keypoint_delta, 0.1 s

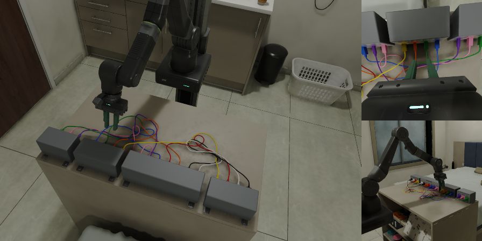R -217 775 664, -9 96 -27, -96 -1 29, 26. Base. Camera 1739, 5 74 67, 100 -7 0

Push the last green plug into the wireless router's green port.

R541480544530496478466496498
